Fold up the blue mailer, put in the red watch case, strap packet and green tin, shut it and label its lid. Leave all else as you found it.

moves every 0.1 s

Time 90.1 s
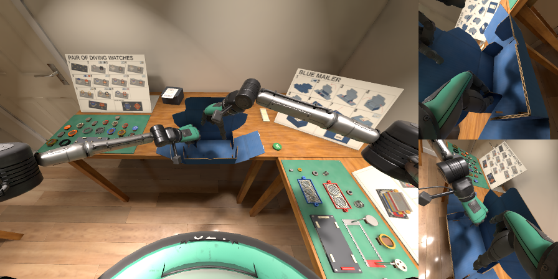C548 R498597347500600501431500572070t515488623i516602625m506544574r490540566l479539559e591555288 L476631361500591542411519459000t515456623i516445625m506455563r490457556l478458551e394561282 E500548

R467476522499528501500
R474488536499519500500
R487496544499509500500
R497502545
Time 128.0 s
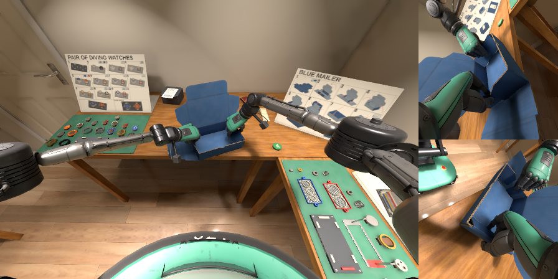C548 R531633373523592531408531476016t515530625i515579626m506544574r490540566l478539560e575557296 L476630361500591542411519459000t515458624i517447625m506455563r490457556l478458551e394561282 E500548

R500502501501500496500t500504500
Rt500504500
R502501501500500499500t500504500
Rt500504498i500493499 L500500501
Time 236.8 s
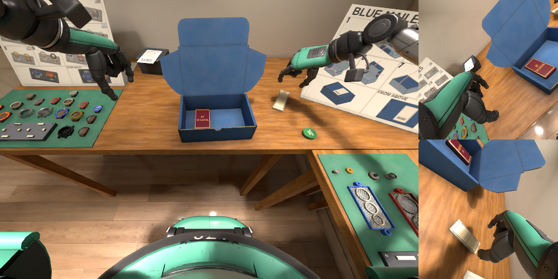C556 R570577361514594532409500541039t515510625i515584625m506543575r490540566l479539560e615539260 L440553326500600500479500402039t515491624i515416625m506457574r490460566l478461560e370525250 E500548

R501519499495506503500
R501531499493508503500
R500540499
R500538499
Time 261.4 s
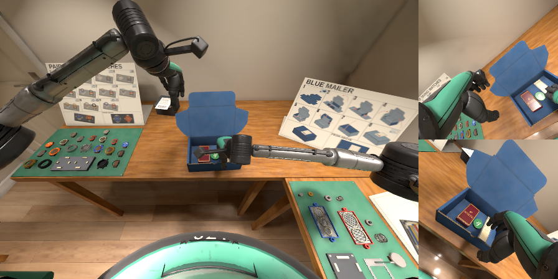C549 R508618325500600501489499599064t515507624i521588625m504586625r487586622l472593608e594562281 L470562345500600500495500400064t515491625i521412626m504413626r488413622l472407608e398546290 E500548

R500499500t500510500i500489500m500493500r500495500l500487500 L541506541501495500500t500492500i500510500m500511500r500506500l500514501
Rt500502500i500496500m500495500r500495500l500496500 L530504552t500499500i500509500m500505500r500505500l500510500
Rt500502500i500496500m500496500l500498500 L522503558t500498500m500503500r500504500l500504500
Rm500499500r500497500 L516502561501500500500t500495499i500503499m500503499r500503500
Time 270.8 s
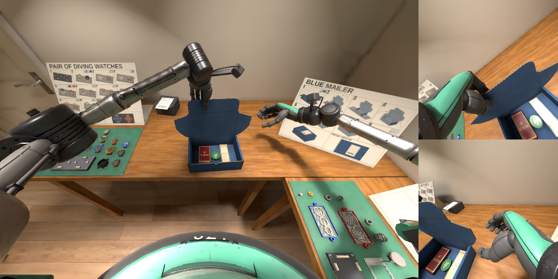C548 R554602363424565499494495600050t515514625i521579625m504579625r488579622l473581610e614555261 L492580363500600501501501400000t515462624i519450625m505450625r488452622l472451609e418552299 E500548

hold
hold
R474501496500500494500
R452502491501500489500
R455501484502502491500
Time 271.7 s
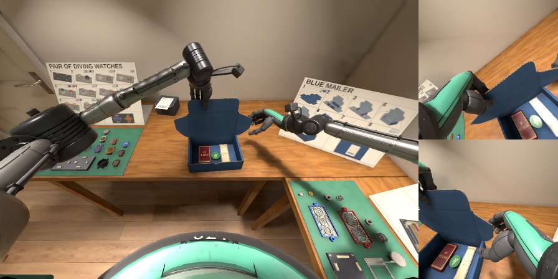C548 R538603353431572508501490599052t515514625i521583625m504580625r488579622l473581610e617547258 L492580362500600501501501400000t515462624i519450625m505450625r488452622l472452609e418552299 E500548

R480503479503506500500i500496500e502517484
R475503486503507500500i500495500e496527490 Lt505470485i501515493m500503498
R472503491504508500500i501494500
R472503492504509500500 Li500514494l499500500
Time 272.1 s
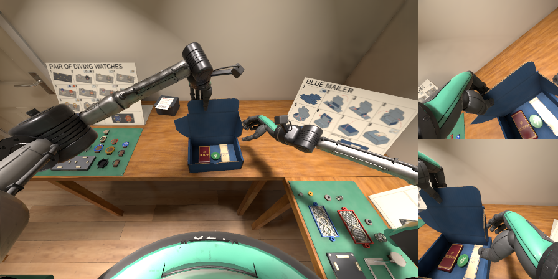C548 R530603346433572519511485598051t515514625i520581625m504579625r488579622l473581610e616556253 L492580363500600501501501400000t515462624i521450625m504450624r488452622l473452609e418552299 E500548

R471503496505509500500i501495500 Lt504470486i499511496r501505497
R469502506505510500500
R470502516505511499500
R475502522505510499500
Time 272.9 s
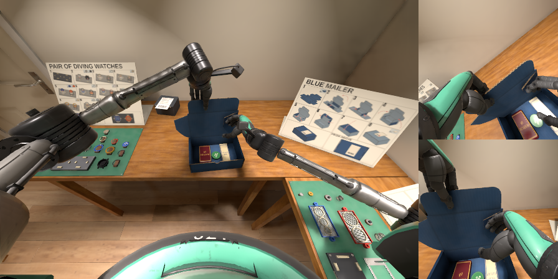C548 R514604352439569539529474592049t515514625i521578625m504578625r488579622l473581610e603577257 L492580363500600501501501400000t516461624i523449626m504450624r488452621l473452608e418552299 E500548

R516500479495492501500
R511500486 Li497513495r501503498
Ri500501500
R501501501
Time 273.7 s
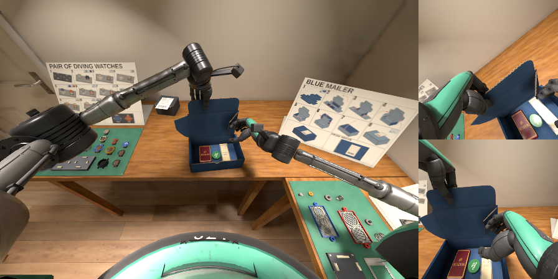C548 R519604345436571530522479595047t515515625i521577626m504578626r488578622l473581610e611567253 L492580363500600501501501400000t516462624i522449626m504450624r488451621l473452608e418552299 E500548

R559477513494490488500t500511500i500493500m500492500r500492500l500490500 L501505500l500498500
R558470520494491484500t500504499i500494499m500494499r500494500l500497500 Lt500501500i501497501m500498500r500498500l500497500
R547463530493491478500t500501500i500498500m500499500l500496500 L500501501t500500499i500496501m500497500r500497500l500497500
R534459537493491472500t500503499i500496499m500498499 Lt500503499i500492501m500493500r500493500l500495500
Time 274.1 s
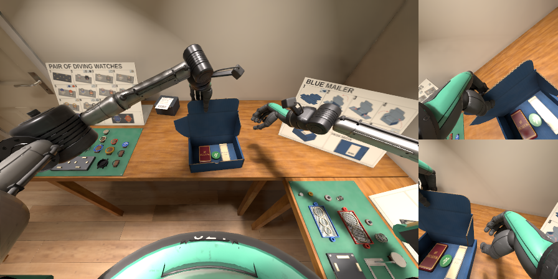C548 R541595351447583517506484599026t515526624i521567625m504567625r488567622l473571610e618548254 L492581362500600500501500400002t515465624i522448626m504448625r488450621l473450608e418553298 E500548

R512463538493490469500t500499500i500499500m500499500l500499499 L499498501t500510500i500484499m500488501r500486501l499487501
R496473534494491469500t500501500i500498500l500499499 L497497500t500505501i500489499m500495501r500494501l499492501
R486485525495493475500t501506498i500496499m500498499l500499500 L478497498500499500500t500504500i500493498m500495500r500494501l500491501e481497494
R486493515498496483500t500499500i499500500m501500500 L453499496500497500500t500502500m500498500r500497500l500494500e461498485
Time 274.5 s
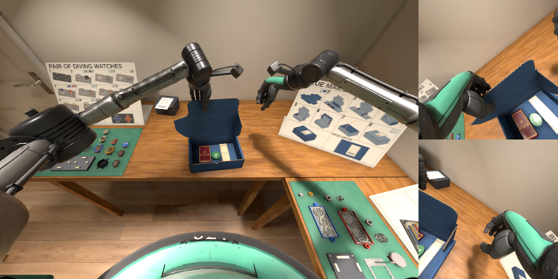C549 R547582365486599502488496599021t515528624i521563625m504565625r488566622l473568609e608547273 L489580362500600500501500400019t515472624i522436625m504439625r488439622l472439609e416552297 E500548

R487498509499497488500t500500501i500502500 L435501493500496497500t500507500i500494500m500492500r500491500l500492500e447501474
R487498507499497490500m500501501 L432505491500496493500t500512500i499489500m500488500r500488500l500489500e443505465
R490498505 L440513491502497484500t500514500i499486500m500486500r500489500l500487500e441509453
R495500502500500497500 L450524490504498475500t500509500m500490500r500490500l500489500
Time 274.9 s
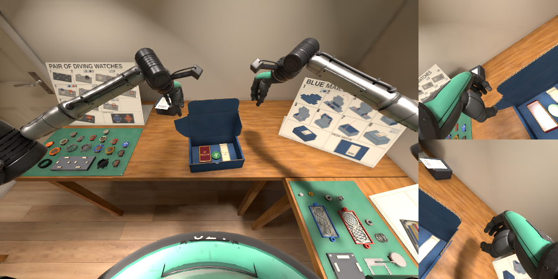C548 R543581369500600500484500599022t515528625i521565625m504566626r488566622l473568609e602546281 L465582359510599502507501400043t515483624i521425626m504426625r488426622l472425609e394554284 E500548

L460530489505498469500t500503500l500493500
L465531489505499467500
L468532489505499466500
L470532490505499466500
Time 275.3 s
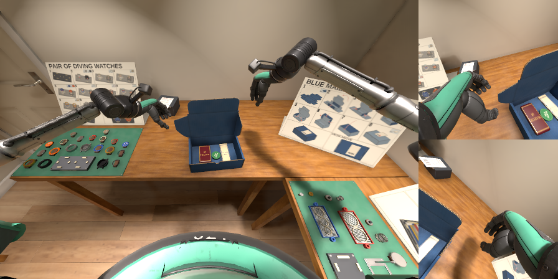C548 R543581369501600500484500599022t515528625i521565625m504566626r488566622l473568609e602546281 L452594355552585508509504401051t515486624i521420625m504421625r488421622l472419609e376555259 E500548

L478523493503498476500
L488510498502498489500
hold
hold
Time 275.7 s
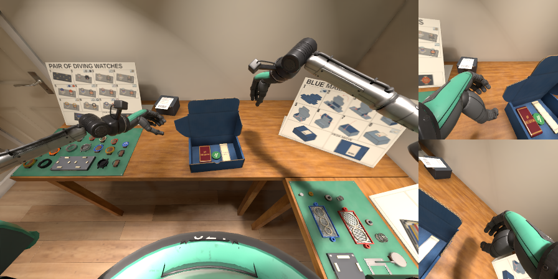C548 R543581369501600500484500599022t515528625i521565625m504566626r488566622l473568609e602546281 L446599354568572512512506401051t515486624i521420625m504421625r488421622l472419609e373554252 E500548

hold
hold
L500500500
R500499498
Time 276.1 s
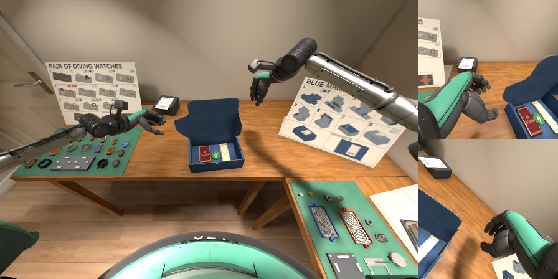C548 R543581369501600500484500599022t515528625i521565625m504566626r488566622l473568609e602546281 L446599354568572512512505401051t515486624i521420625m504421625r488421622l472419609e373554252 E500548

R500499498
R500499498
hold
hold
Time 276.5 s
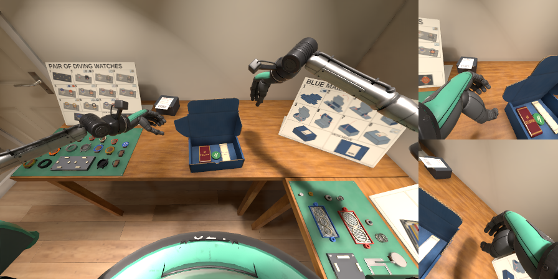C548 R543581368501600500484500599022t515528625i521565625m504566626r488566622l473568609e602546281 L446599354568572512512505401051t515486624i521420625m504421625r488421622l472419609e373554252 E500548

hold
R479500494500499500500
R459500488
R449500487
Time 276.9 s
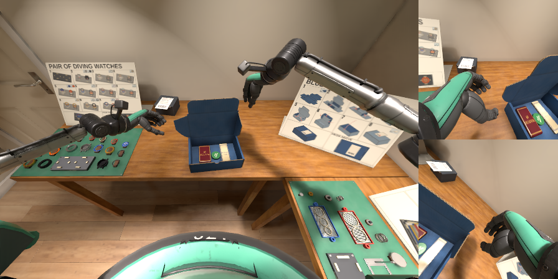C548 R532581366500600500483500599022t515528625i521565625m504566626r488566622l473568609e599547283 L446599354568572512512505401051t515486624i521420625m504421625r488421622l472419609e372554252 E500548

R454500492e480499517
R457500494e478499517
R459500494
R459500494
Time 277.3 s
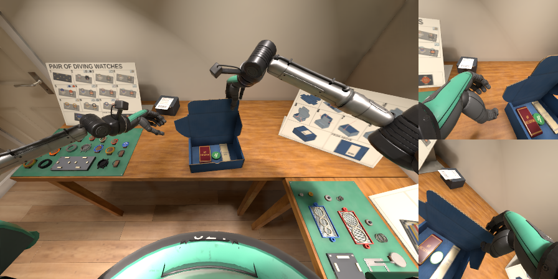C548 R515581363501600500483500599022t515528625i521565625m504566626r488566622l473568609e590548290 L446600354568572512512505401051t515486624i521420625m504421625r488421622l472419609e373554252 E500548

R462500495t500504500i500498501m500496500r500496500l500497500
R475500497t500506500i500496501m500494500r500494500l500495500
R489500498t500506500i500495500m500494500r500494500l500495500
R499500499500500501500t500505499i500492499m500494499r500494500l500495500
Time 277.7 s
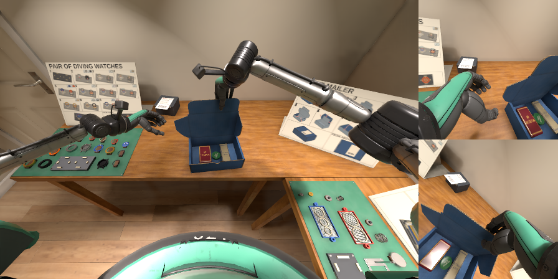C548 R507581362501600501483500599012t515534625i521562626m504560626r488560622l473563609e583548294 L447600354568572512512505401051t515486624i521420625m504421625r488421622l472419609e373554252 E500548

Rt500505500i500493500m500494500r500494500l500495500
Rt500504500i500494500m500495500r500494500l500495500
Rt500504500i500494500m500495500r500494499l500494500
Rt500505500m500495500l500494500
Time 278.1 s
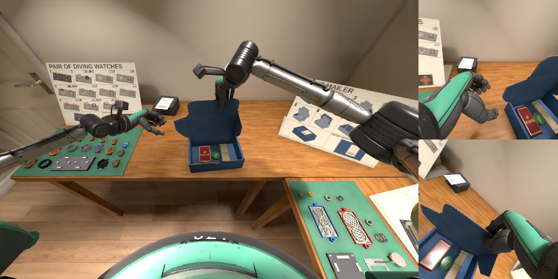C548 R507581362500600501483499599001t515538625i521554626m504553626r487552622l472556610e583548294 L446600354568572512512505401051t515486624i521420625m504421625r488421622l472419609e373554252 E500548

Rt500506498i500496498m500498499r500495500l500493500
Rt502518493i499491496m500497498
R500500500t503528486i499486493m501494496r501496498
Rt504531485i498484493m501493496r501494497
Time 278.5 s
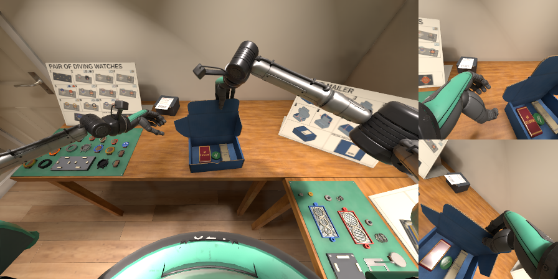C548 R507581362500600501483499599000t516540624i522553625m504552625r487551622l472550610e583548294 L446600354568572512512505401051t515486624i521420625m504421625r488421622l472419609e373554252 E500548

Ri498483493m501492496l501498499
R500499500500500500500r501495498
Ri503483492
Ri503482492
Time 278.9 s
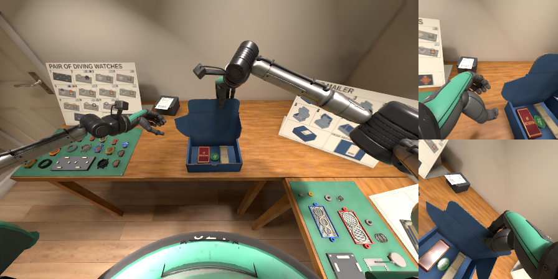C548 R507581362500600501483499599000t516540624i520553626m505552625r488549622l473548609e583548294 L446600354568572512512505401051t515486624i521420625m504421625r488421622l472419609e373554252 E500548

hold
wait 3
R499500500
R499505503
R499510505
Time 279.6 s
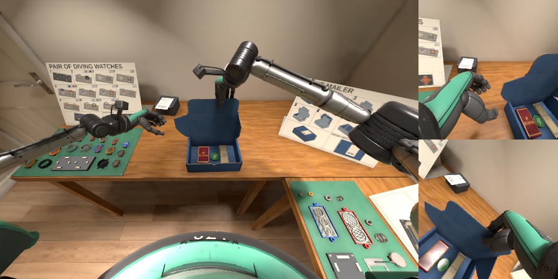C548 R507581363500600501483499599000t516540624i521553626m505552625r488549622l473549609e583549294 L446600354568572512512505401051t515486624i521420625m504421625r488421622l472419609e373554252 E500548

R500511504
R500510501
Rt501529485i499483492
hold
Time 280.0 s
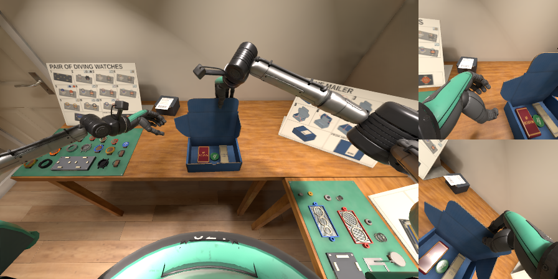C548 R506582364500600502483498598000t516541624i518553625m505552625r488549622l473549609e583549295 L446600354568572512512506401051t515486624i521420625m504421625r488421622l472419609e373554252 E500548

hold
Rt503529486i502482492m500494497 L524503507500505496500
L545505509501508493500
L545506495502503494500
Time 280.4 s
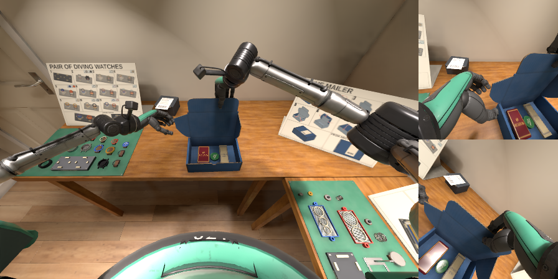C548 R507582364500600502483498599000t516540624i522553626m505551625r488549622l473549609e583549295 L458601356573568508505506400051t515486624i521420625m504421625r488421622l472419609e376559257 E500548

Ri498483493 L528504477504495498500e502518485
L520503465506490500500e500522470
L533503468507488501500i501503500e517548472
Rt503529485i498483491m500493496 L550503477509485501500i501505500e542570478
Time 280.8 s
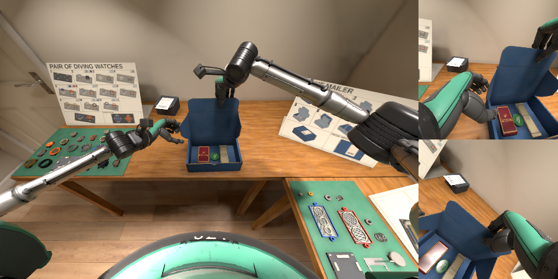C548 R507582364500600501483499599000t516540624i522553626m505551625r488549622l473549609e583549295 L467602345571567521517513402053t515486624i520416625m504421625r488420622l472419609e379569249 E500548

L553503495509484501500i501506500e559575487
L545501511507485502500i501507500e562559498
L531502521505488502500
L521502523504491502500
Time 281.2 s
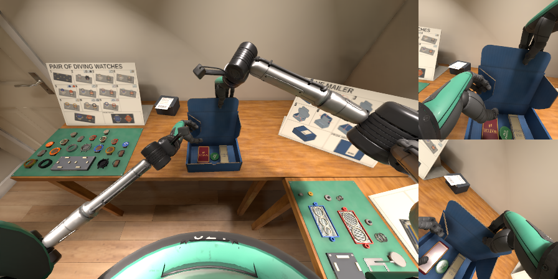C548 R506582364500600502483498598000t516541623i519553625m505552625r488550622l473549609e582549295 L484602348563565543537524410049t515486624i521425625m504421625r488420622l472419609e400593247 E500548

L511501518503494501500
L505500509i500498500
L497500493499503500500i500497500
L489500478497508499500m501497501
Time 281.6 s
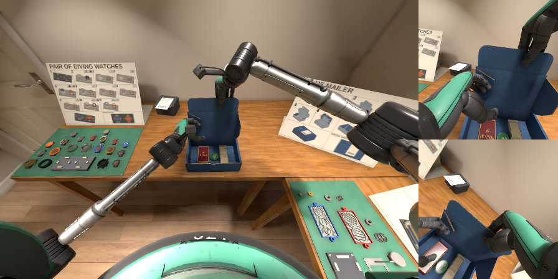C548 R506582364500600502483498598000t516541623i519554625m505552625r488550622l473549609e582549295 L485602349562565544538525411049t515486624i521423625m504422625r488420622l472419609e406596248 E500548

L488499478496508498500
L493500488i500498500
L499500498499502500500
Li499498500
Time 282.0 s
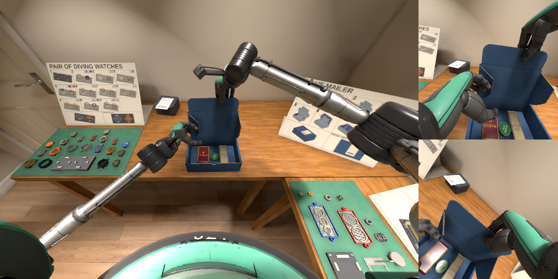C548 R507582364500600502483498598000t516541623i519554625m505552625r488550622l473549609e583549295 L483602344565565539533522408051t515486624i521421625m504420626r488420622l472419609e399592245 E500548

Rt503528486m500492496l499500500
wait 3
L500501502i501499500
Rl501499500
hold
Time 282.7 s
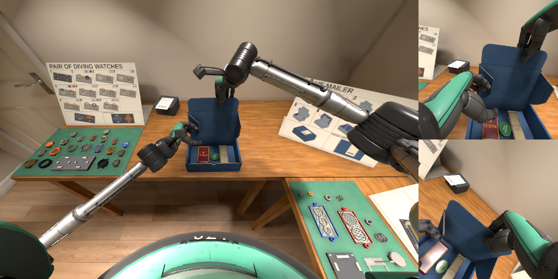C548 R506582364500600502483498598000t516541623i519554625m504552625r488550622l472549609e583549295 L483602344565566539533522408051t515486624i521421625m504420626r488420622l472419609e398592245 E500548

hold
R501511496511504500500 L478491494497504504500
R502514492523508501500 L457480487493507508500e446451502
R502516490530507501500e519517484 L447470488491509513500
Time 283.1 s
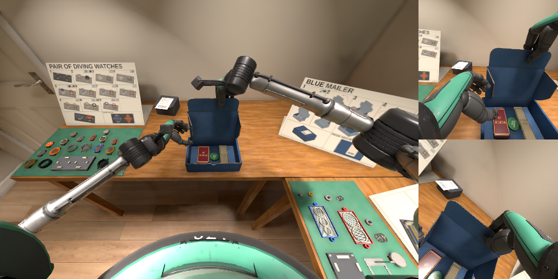C548 R507582363500597523488477597000t516541623i519553625m504552625r487551622l472551610e586551293 L472598341562572531526519405051t515486624i521420625m504420626r488420622l472419609e389584245 E500548

R501519492531504501500 L453466496490509516500i500501500
R502522495531502501500 L462462510490509520500
R503525495531501502500 L471459521490509523500
R503527496531502502500e503529484 L476457527490509525500
